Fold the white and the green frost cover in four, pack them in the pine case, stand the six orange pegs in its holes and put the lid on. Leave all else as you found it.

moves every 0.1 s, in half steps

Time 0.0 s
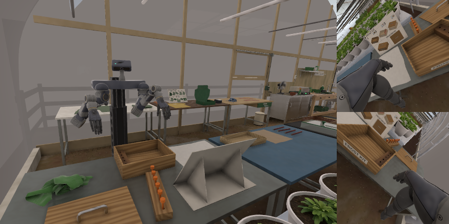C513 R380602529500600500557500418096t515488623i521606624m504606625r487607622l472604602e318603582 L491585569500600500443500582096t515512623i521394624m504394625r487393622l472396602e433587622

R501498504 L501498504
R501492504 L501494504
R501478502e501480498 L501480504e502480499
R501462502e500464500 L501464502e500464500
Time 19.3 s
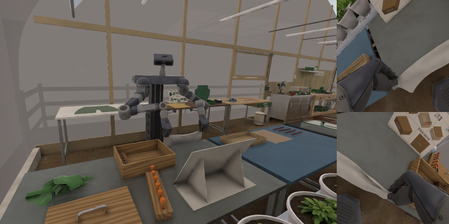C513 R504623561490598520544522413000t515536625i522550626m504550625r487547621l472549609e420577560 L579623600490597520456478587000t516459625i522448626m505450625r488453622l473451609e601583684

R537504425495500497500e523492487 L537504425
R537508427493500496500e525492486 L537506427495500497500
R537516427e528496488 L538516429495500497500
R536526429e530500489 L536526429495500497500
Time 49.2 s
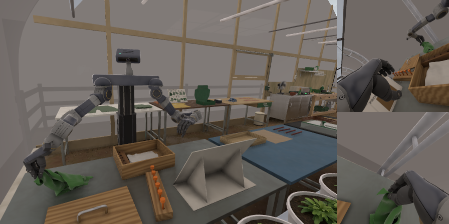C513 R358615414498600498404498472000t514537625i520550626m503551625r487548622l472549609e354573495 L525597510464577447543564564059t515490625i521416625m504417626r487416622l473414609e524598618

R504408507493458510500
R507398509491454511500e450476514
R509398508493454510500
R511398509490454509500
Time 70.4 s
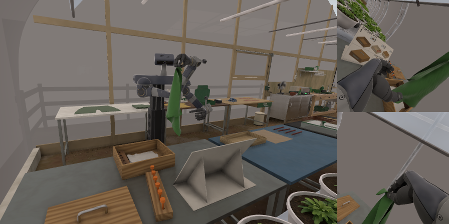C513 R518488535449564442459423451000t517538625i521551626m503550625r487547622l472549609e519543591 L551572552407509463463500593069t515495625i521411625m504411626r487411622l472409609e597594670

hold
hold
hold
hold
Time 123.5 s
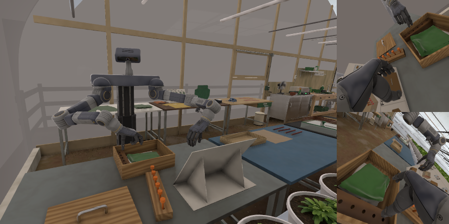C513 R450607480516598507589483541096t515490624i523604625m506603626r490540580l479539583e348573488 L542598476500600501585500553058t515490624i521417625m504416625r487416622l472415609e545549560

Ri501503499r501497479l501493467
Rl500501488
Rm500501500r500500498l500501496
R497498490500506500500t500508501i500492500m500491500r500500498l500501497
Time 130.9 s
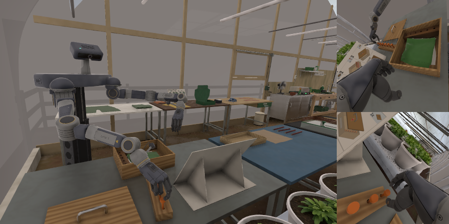C513 R497621395515598491583482447035t515522624i524572625m506572625r490540566l479539559e390564428 L517598536499600500531500595058t515490624i521417625m504416625r487416622l472415609e465549602

hold
R504498499
R509500495
hold
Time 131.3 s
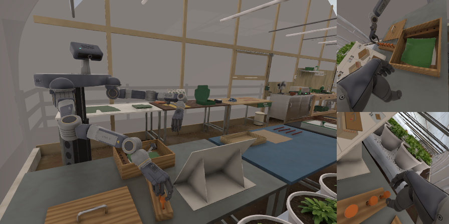C513 R498621394515598491583482447035t515522624i524572625m506572625r490540566l479539559e392564429 L517598536499600500531500595058t515490624i521417625m504416625r487416622l472415609e465549602

hold
hold
hold
hold
R499510502t500504500i500497500m500496500
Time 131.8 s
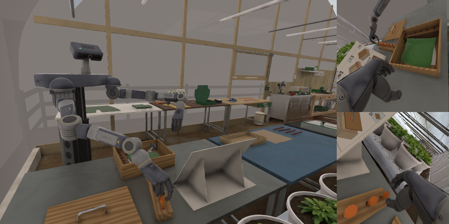C513 R498621394515598491583482447035t515522624i524572625m506572625r490540566l479539559e392564429 L517598536499600500531500595058t515490624i521417625m504416625r487416622l472415609e465549602

R499520502i500496500m500495500
R497524503t500504500m500495500
R496520501t500503501i500496501m500495500
R497512503t500503501i500496501m500495500
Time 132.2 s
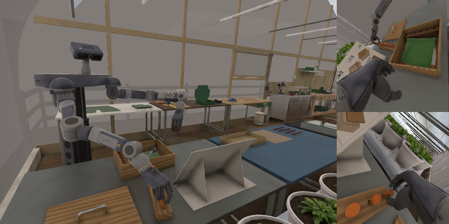C513 R499626394515598491583482447025t515526624i524567625m506566625r490540566l479539559e393566431 L517598536499600500531500595058t515490624i521417625m504416625r487416622l472415609e465549602

Rt500504500i500495500m500495500
Rt500506500i500493500m500495500
R496498501t500506500i500493500m500495500
Rt500501500i500499500m500494500
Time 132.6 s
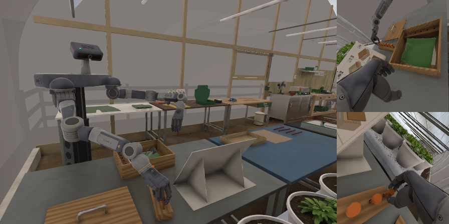C513 R499627394515598491583482447017t515530625i524562626m506561626r490540566l479539559e393566431 L517598536499600500531500595058t515490624i521417625m504416625r487416622l472415609e465549602

Rt500505498i499497498m500498498r500500499
Rt501512496i499495497m500497497r500500497l500500498
R499496502t501514496i499494498l501500497
R497474503t501512497m500496499r500500497
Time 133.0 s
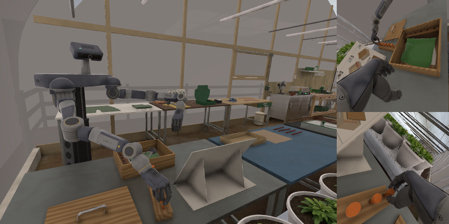C513 R499627394515598491583482447015t515531624i524561625m506560625r490540564l479539557e393566431 L517598536499600500531500595058t515490624i521417625m504416625r487416622l472415609e465549602

R496450501r500500497l501501498e499474488
R496430501m500495498r500500497l501500498e497464484
R497418503r500500497l500500498e496462485
R489416512500496500500
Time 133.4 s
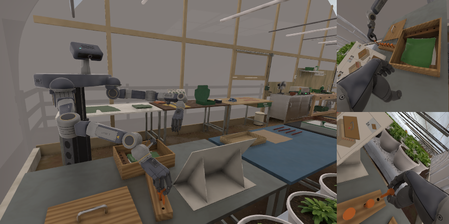C513 R499616394515598490583482447015t515531624i524561626m507559625r490540561l479540555e391559427 L517598536499600500531500595058t515490624i521417625m504416625r487416622l472415609e465549602

R478424525500490500500r500500497l500500498
R460452549500480500500
R443482570501470502500t502513496i499493498m499495498r500501498l500501498e433506469
R433496580501466502500t502514496i499492498m499494498e430510472
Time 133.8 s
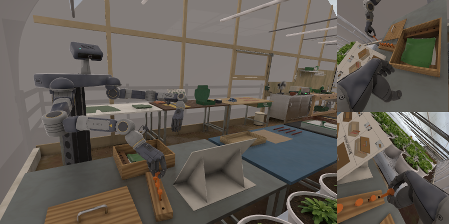C513 R491603404516598492590482459014t515531624i524561626m506559625r491540558l479540553e380557420 L517598536499600500531500595058t515490624i521417625m504416625r487416622l472415609e465549602

R434500581502466499500t502515495r499501499l500501499e429514479
R435500583502464499500r499501499l500501499e437516485
R437500585502464501500e443514489
R436500583502466501500t502514496i498491497m500494497r500501499l500501499e448514494
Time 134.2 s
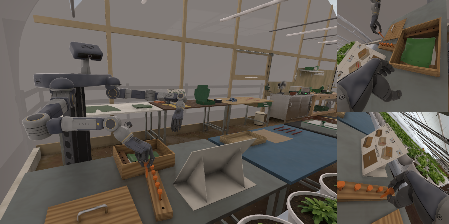C513 R477603422517598497597482484013t515532624i525562626m506559625r490541557l478541551e364560416 L517598536499600500531500595058t515490624i521417625m504416625r487416622l472415609e465549602

R435500583500466500500e449510496
R435500583500464500500e451508497
R436500583502464501500m500495498r500502499e458508500
R436500583502464501500e463508500
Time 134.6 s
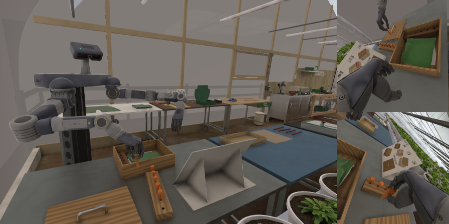C513 R463602440518598501598482509013t515531624i525561626m506558625r490542556l478542551e353562415 L517598536499600500531500595058t515490624i521417625m504416625r487416622l472415609e465549602

R436500583501466502500e465508502
R436500583501466502500e470508503
R440504580502466499500e472508504
R452522564502472499500
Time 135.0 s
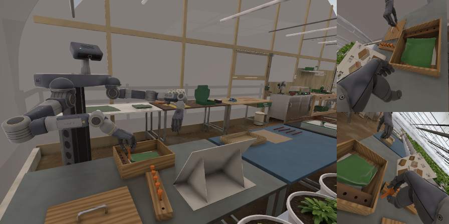C513 R449603458516598506592483534013t515531624i525561626m506559625r490543556l478542551e345563416 L517598536499600500531500595058t515490624i521417625m504416625r487416622l472415609e465549602

R469538544500482500500
R486546525501492502500
R499542511
R501526504
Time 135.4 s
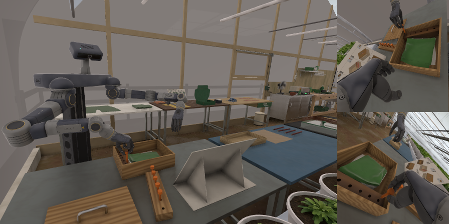C513 R445612464515599508589483542013t515531624i525561626m506559625r490543556l478542551e343569418 L517598536499600500531500595058t515490624i521417625m504416625r487416622l472415609e465549602

hold
hold
R498498501
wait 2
R500500500
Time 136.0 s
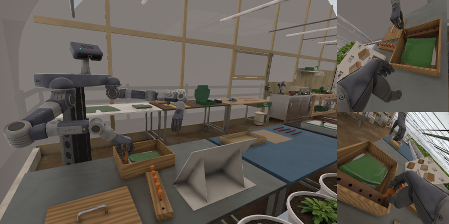C513 R446613464515599508589483541013t515531624i525561626m506559625r490543556l478542551e343569418 L517598536499600500531500595058t515490624i521417625m504416625r487416622l472415609e465549602

R499500498
Rt503514496i497491497
hold
hold
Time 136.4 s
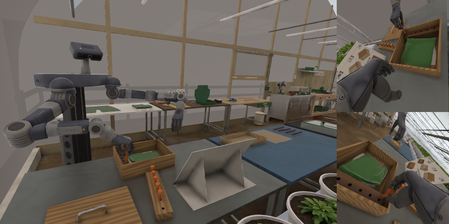C513 R446613464515599508589483541014t515531624i524561626m506558625r490543556l478542551e343569418 L517598536499600500531500595058t515490624i521417625m504416625r487416622l472415609e465549602

R497502497
R494508495
R495510497
R496510499
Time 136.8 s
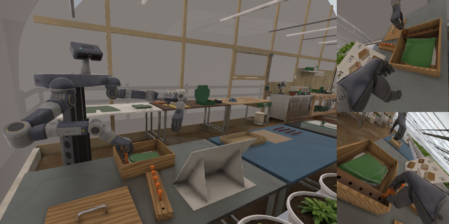C513 R445615463515599508589483541014t516531624i523562626m506558625r490543556l478542551e342570419 L517598536499600500531500595058t515490624i521417625m504416625r487416622l472415609e465549602

R498512499
R498516501
R498522501
R499526502
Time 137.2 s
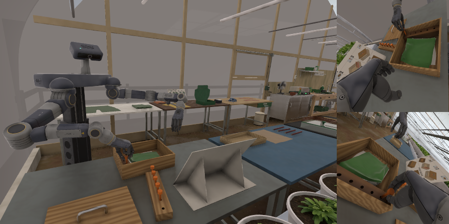C513 R445619463515599508589483541014t516531624i523562626m506558625r490543556l478542551e342572420 L517598536499600500531500595058t515490624i521417625m504416625r487416622l472415609e465549602

R503524503
R508518506e513506501
R506514505e512502499
R501510502
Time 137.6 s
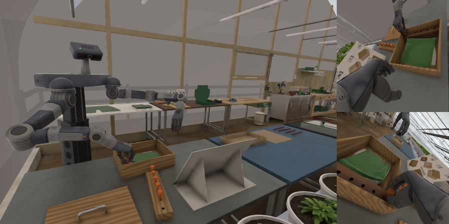C513 R446623463515599507590483541014t516531624i523562626m506558625r490543556l478542551e343574420 L517598536499600500531500595058t515490624i521417625m504416625r487416622l472415609e465549602

R501504502
Rt501514496m500496499
hold
hold
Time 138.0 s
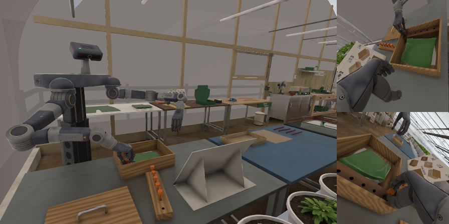C513 R446624463515599507589484541014t515531624i523562626m506558626r490543556l478542551e343574420 L517598536499600500531500595058t515490624i521417625m504416625r487416622l472415609e465549602

R501498504t501507498i500495498m500498498
Rt501500500i500500501m500500499
R504494505t500499500i500502500m500501500
R506490505t500497500i499503500m500503500
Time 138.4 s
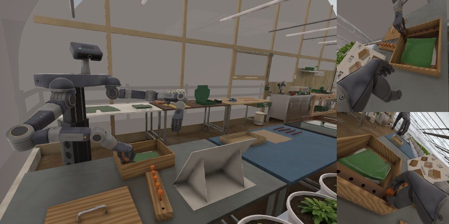C513 R447624464515599507589483541017t516529625i524563627m506559625r490543556l478542551e344574420 L517598536499600500531500595058t515490624i521417625m504416625r487416622l472415609e465549602

R506474500t500497500i499504499m500504500
R510460491500504500500t500494500i500508500m500510500r500499502l500499501
R527464469501512502500t500493499i500507499m500510500r500496504l501497503
R545476447499520504500t500496500r500499505l500499504e538478489
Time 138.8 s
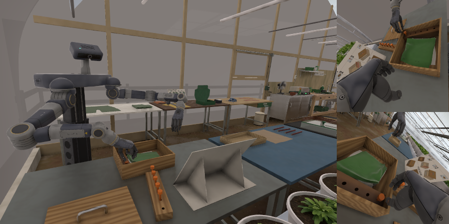C513 R450617461515599507591484538032t515522625i523570626m506568625r490541557l478541552e347571419 L517598536499600500531500595058t515490624i521417625m504416625r487416622l472415609e465549602

R556490434500526506500t500499500r500499503l500499503e547478491
R561496428500528506500t500501500r500501505l501499505e551484496
R562498426500528506500e554486499
R560498427497528505500l501500504e556484500
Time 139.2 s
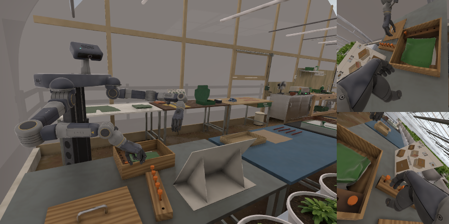C513 R464616445511599505598489519035t515521624i523572625m506571625r490541563l479539558e357567418 L517598536499600500531500595058t515490624i521417625m504416625r487416622l472415609e465549602

R561498428497528505500r500500502e557484502
R561498428499528504500i501500500e560484506
R561500428500528506500r500499501e565484510
R560500427498526507500r500499501e571482515
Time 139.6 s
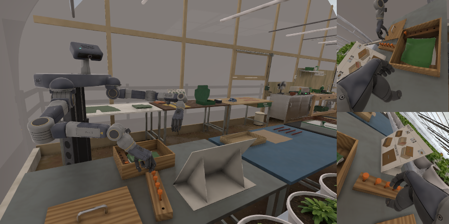C513 R478616429506600502600494498035t515522624i524572625m506571625r490541565l479539560e370563419 L517598536499600500531500595058t515490624i521417625m504416625r487416622l472415609e465549602

R560498427497526505500e574482520
R561500428497528505500e577482528
R557504431497528505500e581484535
R551508439499524504500
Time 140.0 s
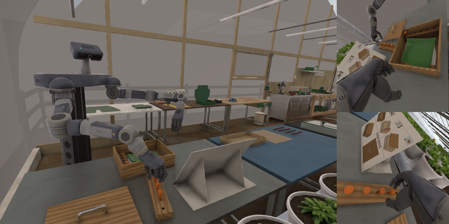C513 R491616413502600501597498477035t515522624i524572625m506571625r490540566l479539560e386559424 L517598536499600500531500595058t515490624i521417625m504416625r487416622l472415609e465549602

R532520460499516502500
R513530482
R500522494
hold
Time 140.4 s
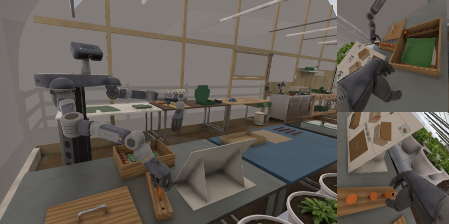C513 R496621407500600501595500470035t515522624i524572625m506571625r490540566l479539560e394561430 L517598536499600500531500595058t515490624i521417625m504416625r487416622l472415609e465549602

hold
hold
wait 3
R497498503
hold
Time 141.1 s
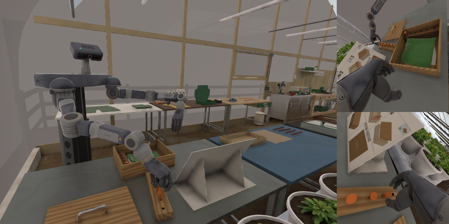C513 R496621407501600500595499470035t515522624i524572625m506571625r490540566l479539560e394561429 L517598536499600500531500595058t515490624i521417625m504416625r487416622l472415609e465549602

hold
R494508500t500504500i500497500m500496500
R491520498t500505500i500496500m500495500
R491526498m500495500
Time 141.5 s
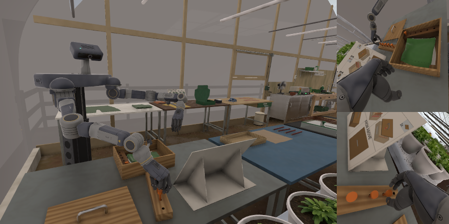C513 R495624406501600500596499470028t515525624i524569625m506567625r490540566l479539560e394562430 L517598536499600500531500595058t515490624i521417625m504416625r487416622l472415609e465549602

R496522501t500504500i500496500m500495500
R498512501t500504500i500496500m500495500
Rm500495500
Rt500504500i500496500m500495500
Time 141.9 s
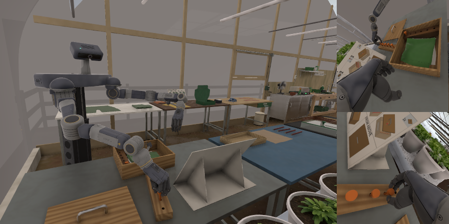C513 R495627406501600500595499470019t516529624i524564625m506562625r490540566l479539560e394564430 L517598536499600500531500595058t515490624i521417625m504416625r487416622l472415609e465549602

R497498503t499504500i500496500m500495500
Rt499499500m500499500
Rt500502499i499500500m500499499
Rt501508498i499499499m500497498r500500499l500500499
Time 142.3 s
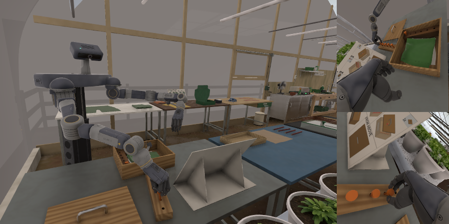C513 R495627406501600500595499470017t515529624i524563625m506560625r490540566l479539560e394564430 L517598536499600500531500595058t515490624i521417625m504416625r487416622l472415609e465549602

R496494501t501514497i499497499m500494498r500500497l500500497
R496476501t501515496i499494498m500493497
R496452501t501513496i499493498r500500497l501500497
R497430503i499492498m499492497r500500497l501501498e501466487
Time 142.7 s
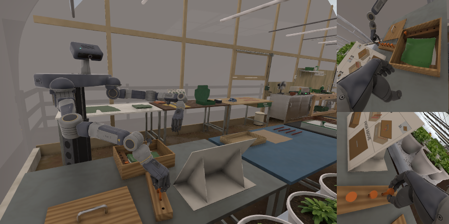C513 R495620406501600500595499470014t516532624i524563625m506560625r490540562l479539556e393562429 L517598536499600500531500595058t515490624i521417625m504416625r487416622l472415609e465549602

R497418503l501501498e496456487
R491416511500498500500t501513496r500500497l500500498
R479426521500494500500
R461452545500486500500r500500497l500500498
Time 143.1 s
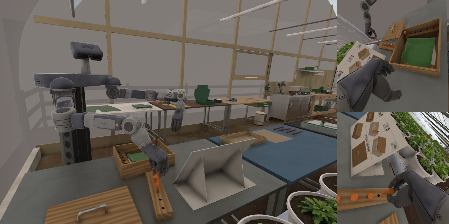C513 R492604410501600500596499474013t516532624i524562625m505558625r491540559l479540554e389553424 L517598536499600500531500595058t515490624i521417625m504416625r487416622l472415609e465549602

R442480567500478500500e446500470
R433494578500476500500e438506472
R431498578501474502500m500494498r499501499l500501499e444508479
R433500580501474502500e449506483
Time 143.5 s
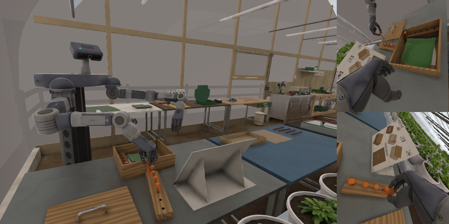C513 R478602426501600499600499492013t516532624i524562625m505558625r490541557l479541552e375554418 L517598536499600500531500595058t515490624i521417625m504416625r487416622l472415609e465549602

R434500581502474501500e452508487
R433500580502474501500t500513496r500501499l500501499e455512490
R433500580500474500500e460510493
R433500580500474500500e465508495
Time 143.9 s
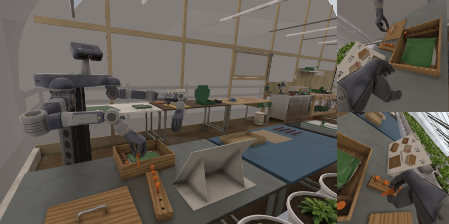C513 R464603444501600499599499511013t515532624i524562625m505558626r490542556l478542551e364555415 L517598536499600500531500595058t515490624i521417625m504416625r487416622l472415609e465549602

R433500580501474502500r500502499e468510497
R433500580501474502500e472506498
R433500580502476501500e472506498
R435500577502476501500e477504498
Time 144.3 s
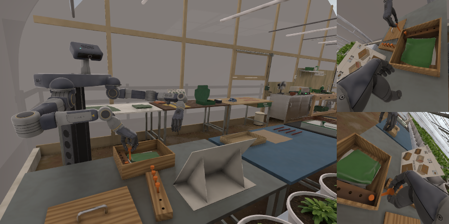C513 R449603461500600500595500530013t515532624i524562625m505558626r490543556l478542551e357557414 L517598536499600500531500595058t515490624i521417625m504416625r487416622l472415609e465549602

R438502574500476500500
R453520559500480500500
R469540542501486502500
R486546523
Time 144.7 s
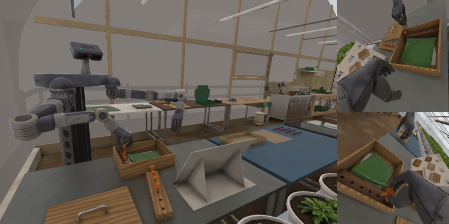C513 R441609472500600500591500542013t515532624i524562625m505558626r490543556l478542551e354560415 L517598536499600500531500595058t515490624i521417625m504416625r487416622l472415609e465549602

R498542509
R501524502
R498506501
hold
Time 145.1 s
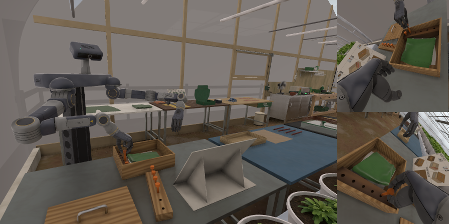C513 R441613473500600500591500542013t515532624i524562625m505558626r490543556l478542551e354564416 L517598536499600500531500595058t515490624i521417625m504416625r487416622l472415609e465549602

hold
hold
R500500500
R499502498
R499506496
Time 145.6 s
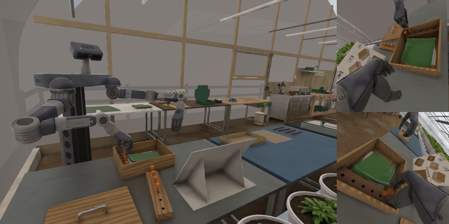C513 R441614472500600500591500542013t515532624i524562625m505558626r490543556l478542551e354564416 L517598536499600500531500595058t515490624i521417625m504416625r487416622l472415609e465549602

R499508496
R499510498e502500499
R498512501e502500499
R498514501
